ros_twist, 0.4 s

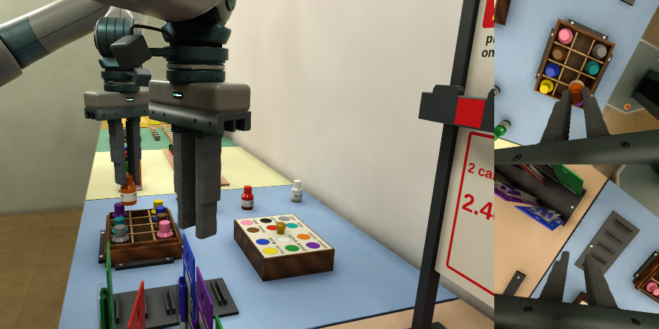R 525 -271 169, 0 0 -100, -50 87 0, 26. L 426 55 134, 1 0 -100, -81 -58 -1, 19. Base. Camera 476 -702 353, 24 94 -25, 97 -24 3

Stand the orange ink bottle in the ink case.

right_twist: {linear: {x: 0.001, y: 0.000, z: -0.001}, angular: {x: 0.00, y: 0.00, z: 0.00}}
right_gripper: {position: 0.026}
left_twist: {linear: {x: -0.018, y: -0.004, z: -0.010}, angular: {x: 0.00, y: 0.00, z: 0.01}}
left_gripper: {position: 0.000}
cmd_vel: {linear: {x: 0.000, y: 0.000}, angular: {z: 0.000}}
